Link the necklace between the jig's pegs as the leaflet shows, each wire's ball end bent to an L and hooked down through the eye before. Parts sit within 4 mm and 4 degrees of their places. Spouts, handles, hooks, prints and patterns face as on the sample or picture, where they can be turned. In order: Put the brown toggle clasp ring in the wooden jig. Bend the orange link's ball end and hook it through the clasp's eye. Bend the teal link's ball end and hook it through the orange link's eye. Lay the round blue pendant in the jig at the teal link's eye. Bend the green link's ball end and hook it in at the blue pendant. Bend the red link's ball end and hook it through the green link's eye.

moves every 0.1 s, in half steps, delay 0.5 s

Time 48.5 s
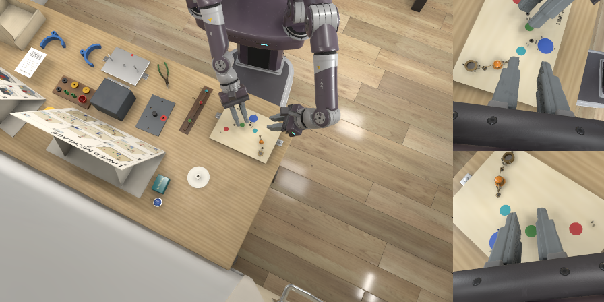C572 R490816382532569435410501457022e462727469 L519804374435574518527501596025e552730425

R436502570500468498500
R451502554500476500500
R470502534500484500503
R487500517
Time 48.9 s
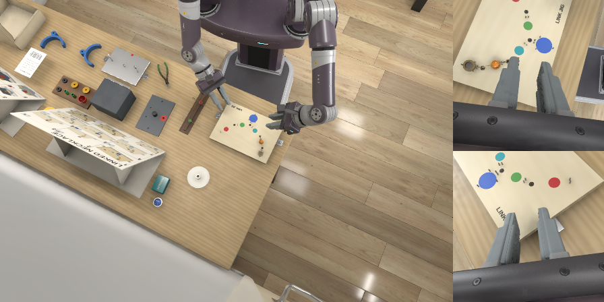C572 R474816399549566444424500435025e452720471 L518804374437576517527501596025e551730425

R495500507
R498500502500498500500
hold
hold
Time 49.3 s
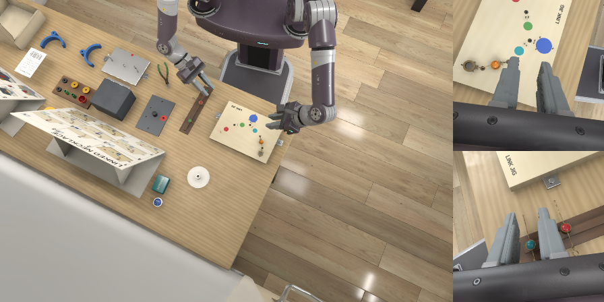C572 R461817413560565454439500421025e444720471 L518804374437576518527500596025e551730425

hold
hold
hold
hold
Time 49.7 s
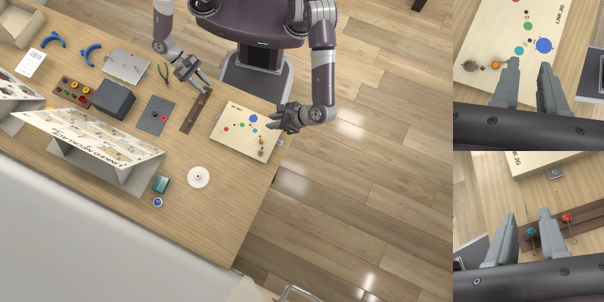C572 R460817414562565455441500419028e443720471 L518804374437576518527501596025e551730425

hold
R502498502
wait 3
R501510504 Le501510504
R503522504500500502500e496512489 Le499512504
R503522504e490506480 L500498502e500508502
R500518502e493500487 Le502498498
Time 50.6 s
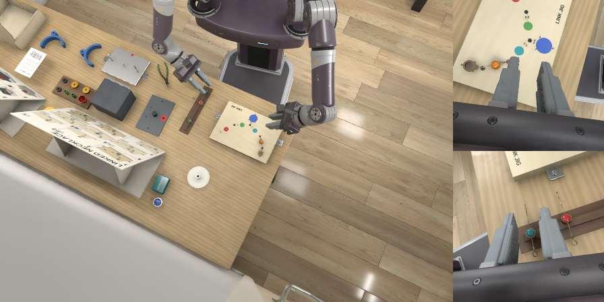C572 R461817414562565456441500419028e443720471 L518804374437576518527500596025e551730425

R501514504
R500506502
hold
hold
